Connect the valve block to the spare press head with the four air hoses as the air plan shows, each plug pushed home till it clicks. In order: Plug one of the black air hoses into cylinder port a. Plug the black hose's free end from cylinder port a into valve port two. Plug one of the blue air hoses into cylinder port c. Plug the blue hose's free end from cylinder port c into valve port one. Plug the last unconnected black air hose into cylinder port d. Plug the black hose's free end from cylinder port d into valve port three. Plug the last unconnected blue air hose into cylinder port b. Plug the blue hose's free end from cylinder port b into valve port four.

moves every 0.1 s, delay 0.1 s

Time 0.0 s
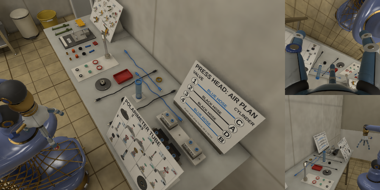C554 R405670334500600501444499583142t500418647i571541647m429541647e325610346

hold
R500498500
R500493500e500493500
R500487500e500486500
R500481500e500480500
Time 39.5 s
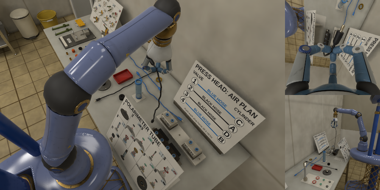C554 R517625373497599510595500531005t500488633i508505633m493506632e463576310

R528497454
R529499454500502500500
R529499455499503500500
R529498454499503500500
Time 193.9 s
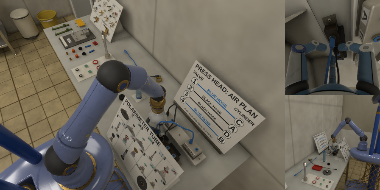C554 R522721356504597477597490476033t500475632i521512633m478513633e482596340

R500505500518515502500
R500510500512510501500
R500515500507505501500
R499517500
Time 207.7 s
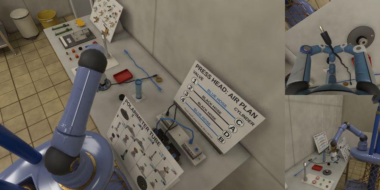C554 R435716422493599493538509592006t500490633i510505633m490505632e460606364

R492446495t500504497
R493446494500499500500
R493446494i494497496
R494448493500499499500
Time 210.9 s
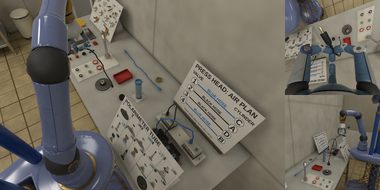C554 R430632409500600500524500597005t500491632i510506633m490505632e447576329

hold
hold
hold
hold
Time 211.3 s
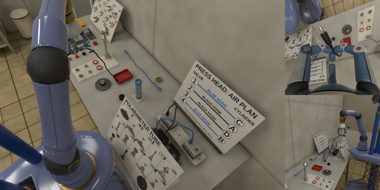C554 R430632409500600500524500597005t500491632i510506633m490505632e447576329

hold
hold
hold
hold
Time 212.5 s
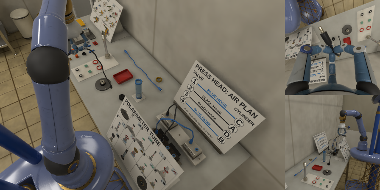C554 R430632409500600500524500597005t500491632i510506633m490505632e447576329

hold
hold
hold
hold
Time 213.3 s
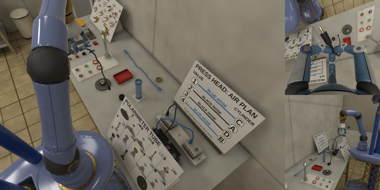C554 R430632409500600500524500597005t500491632i510506633m490505632e447576329

hold
hold
hold
hold
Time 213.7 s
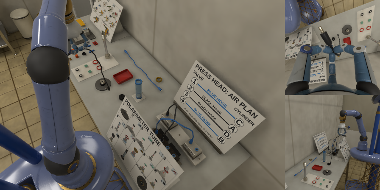C554 R430632409500600500524500597005t500491632i510506633m490505632e447576329

hold
hold
hold
hold
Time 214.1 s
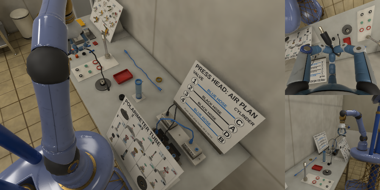C554 R430632409500600500524500597005t500491632i510506633m490505632e447576329

hold
hold
hold
R503499497500499500500
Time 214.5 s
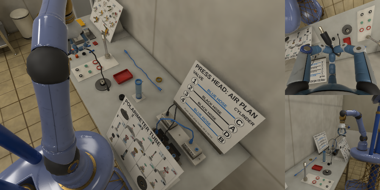C554 R430632409500600500524500597005t500491632i510506633m490505632e447576329

R517499485500493500500
R532499472500486500500
R540499464500482500500
R540500465500482500500
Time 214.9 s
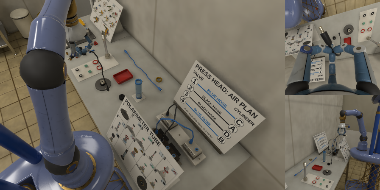C554 R437632403500600500514500599005t500491632i510506633m490505632e446573322

R541501467499482499500
R543502469499482499500
R545503473499482499500
R547504476499482499500
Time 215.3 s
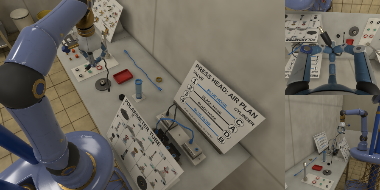C554 R455633389500600501488499599005t500491632i510506633m490505632e439570309

R548505479499483500500
R550506481499483500500
R551506482500482499500
R550506482500482499500
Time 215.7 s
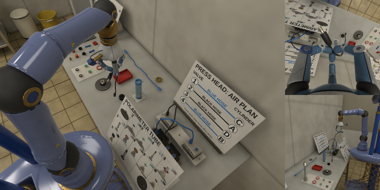C554 R475635380499600500463499593005t500491632i510506633m490505631e440570308

R550506481500482499500
R550507481500482499500
R548511480500484499500
R546514479500486499500
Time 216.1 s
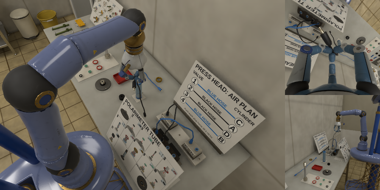C554 R497638373499600500439499579005t500491632i510506633m490504632e447571309

R545517477500491499500
R543519476
R543521475
R543521475
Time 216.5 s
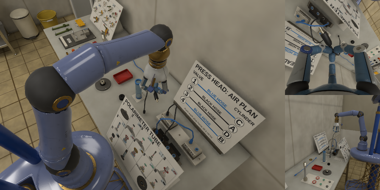C554 R516645363499600500429499570005t500491632i510506633m490504632e456573309

R542520475
R541520475501500499500
R539522471508500501500
R537524466515500502500
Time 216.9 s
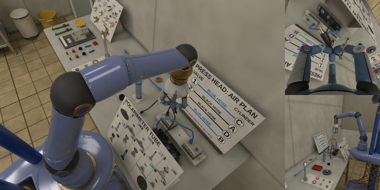C554 R534653353499600501429499570005t500491632i510506633m490504632e468577309

R535525462520500503500e524511470
R533524463523500504500
R533524464524501504500
R533525465524501504500
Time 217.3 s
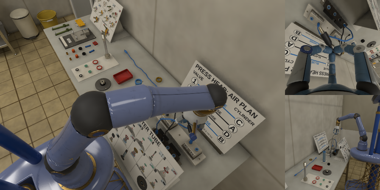C554 R549664339493596527429476567005t500491632i510506633m490504631e479582298

R530528470524500504500
R528531478524500504500
R523534490524501504500
R518538503523501504500
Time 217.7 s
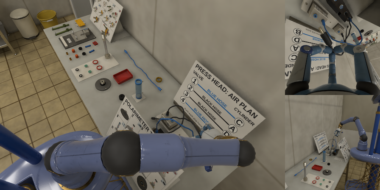C554 R563676328487581557432450554005t500491632i510506633m490504631e495597282

R513542515523501504500
R510544523523501504500
R507539521519501503500
R504532515513501502500
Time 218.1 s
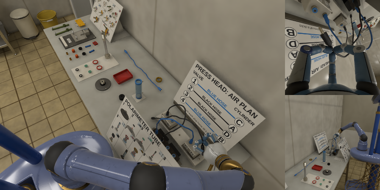C554 R569692333482557580437431535005t500491632i510506633m490504631e508620273

R501525509507501501500
R500521504
R500512501
hold
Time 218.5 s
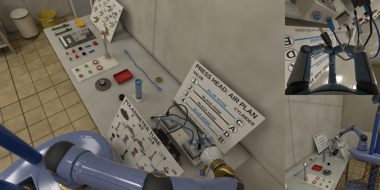C554 R570704337481546587438426526005t500491632i510506633m490504631e512633271

hold
hold
hold
hold
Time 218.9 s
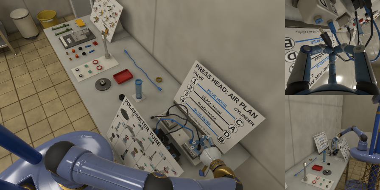C554 R570705337481546587438426527005t500491632i510506633m490504631e512634271

hold
hold
R499503502
R498505505
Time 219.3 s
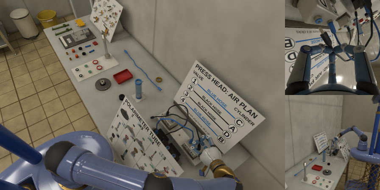C554 R570705337481546587438426527005t500491632i510506633m490504631e512634271

R498506506
R499505505
R499503503
hold
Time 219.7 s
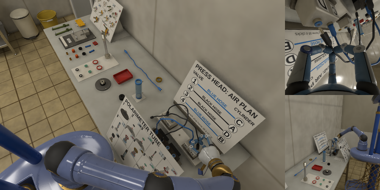C554 R569707339481546587439426527005t500491632i510506633m490504631e513635272

hold
R500500500
hold
R500501502
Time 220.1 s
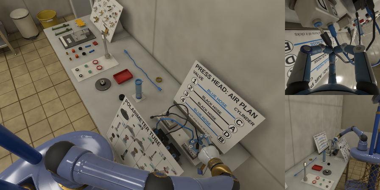C554 R569707340481546587438426527005t500491632i510506633m490504631e513635272

R500503503
R501504504
R501504504
R500503504
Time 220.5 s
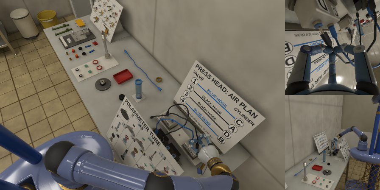C554 R569709341481546587438426527005t500491632i510506633m490504631e513636272

R500502504
R500502504
R500502503
hold
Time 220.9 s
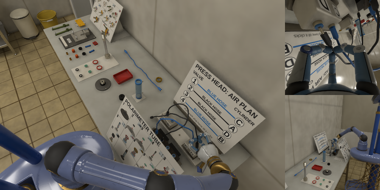C554 R569710342481546587438426527005t500491632i510506633m490504631e514637273

R500500499
R500500496
R500499494
R500498492
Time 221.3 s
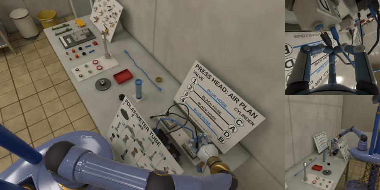C554 R569710342481546587438426527005t500491632i510506633m490504631e514637273

R501499491
R501499491
R501500491
R501502494
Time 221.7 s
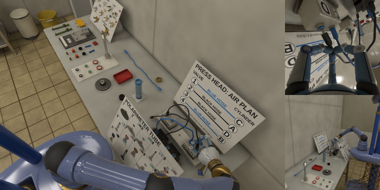C554 R569709339481546587438426527005t500491632i510506633m490505631e513637271

R501504497
R501505499
R500505499
hold
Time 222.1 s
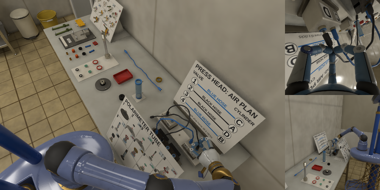C554 R570710337481546587438426526005t500492632i510507633m490505631e513638271

hold
hold
hold
Rt500501499i495496497m503499498
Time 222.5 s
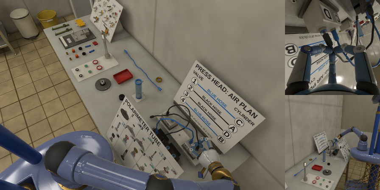C554 R570711337481546587438426526005t500492632i510507632m490505631e513638271

Rt500494500i502500499m498502500
Rt500486502i509504500m491506501
Rt500484502i511505500m489507501
Rt500486501i511505500m490507501
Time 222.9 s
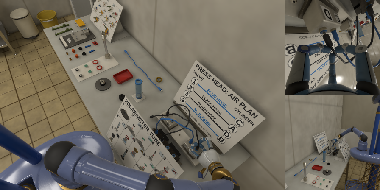C554 R570711337481547587438426527017t500483633i514509632m486508632e513638271

Rt500494500i506503501m495503501
Rt500499499i502501500
hold
hold
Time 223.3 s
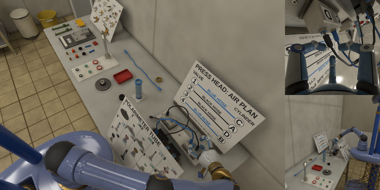C554 R570711337481546587438426527034t500474633i522512633m479512633e513639271

hold
R500500500493498497500
R500499499481494493500
R499498500472492490500
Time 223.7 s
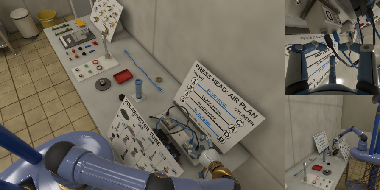C554 R570711336481553583436430530033t500475632i521512632m479512633e513637272

R499498499468491488500
R499498499467490488500
R499499499467491488500
R499499500467491488500
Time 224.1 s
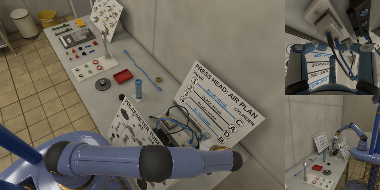C554 R569712335485586549421460546033t500475632i521512632m479512633e511619286

R499500499468491488500
R499502500472492490500
R499507500478494492500
R500513500485496495500
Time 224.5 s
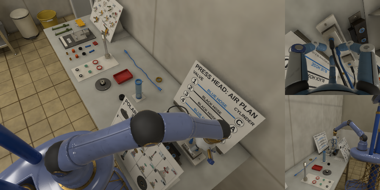C554 R570713333497600509411493546033t500475632i521512632m479512633e506608305

R500517500
R500516500
hold
hold
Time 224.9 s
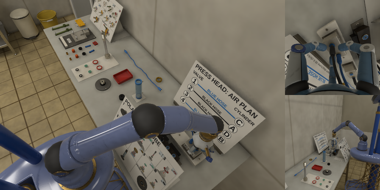C554 R570719333500600500410500544033t500475632i521512632m479512633e506610312

hold
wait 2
R501500499t500504500i498499500m503498499
Rt500506500i496498500m505497499
Rm505497500
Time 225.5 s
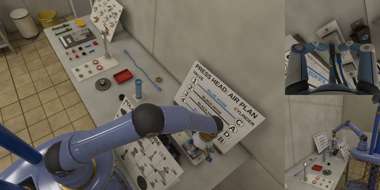C554 R570719333500600500410500544032t500476632i521512632m479512633e506610312

Rt500504500i496498500m504498500
Rt500503500i496498500m504498500
Rt500503500i496498500m504498500
Rt500503500i496498500m504498500
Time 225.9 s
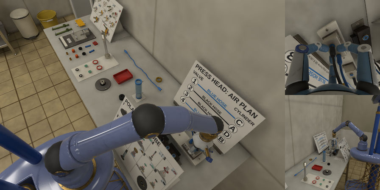C554 R570719332500600500410500544021t500482632i517510632m484509632e506610312

Rt500504500i496498500m504498500
Rt500504500i496498500m504498500
Rt500504500i496498500m504497500
Rt500502498i497498497m504498497
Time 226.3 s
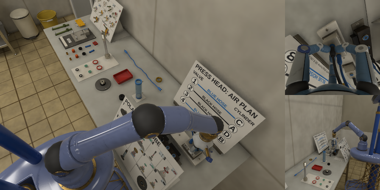C554 R570719332500600500410500544012t500486633i513507633m488507633e506610312

Rt500507494i489493491m512493490
Rt500513489i482489483m518489482
R500501500t500514489i480489482m520489481
R500503500i481489483m519489483
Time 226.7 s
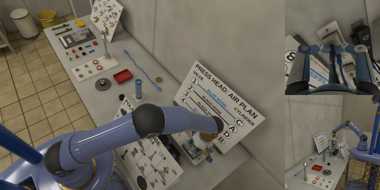C554 R570719332500600500410500544009t500487632i512506632m490506632e506610312

R500506500t500511493i484492488m515491488
R500508500
R500509500t500512491i482490485m517490485
R500511500t500514490i480489483m518489483
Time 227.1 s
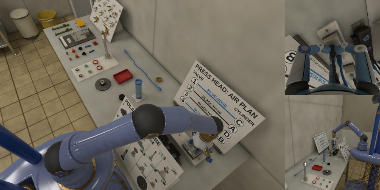C554 R570720332500600500410500544009t500487631i512506631m490506631e507611312

R500511500
R499510500m519489483
hold
hold
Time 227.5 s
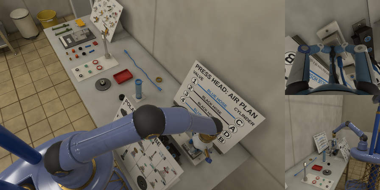C554 R570721332500600500410500544009t500487631i512506631m490506631e507612312

R499507498
R499505496
R499506496
R499508497
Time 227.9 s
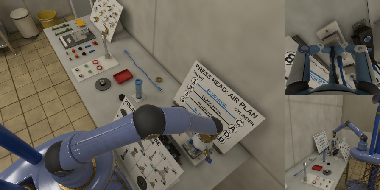C554 R570721332500600500410500544009t500487631i512506631m490506631e507612311

R499510497
R499511497
hold
R499511497
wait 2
R499508497
R499505497
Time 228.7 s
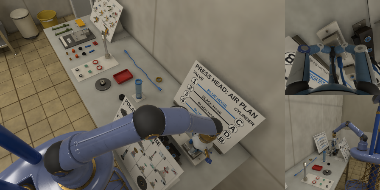C554 R570721332500600500410500544010t500487631i512507630m489507630e507612311

R499502497
R499501497
R499500497
R499499497
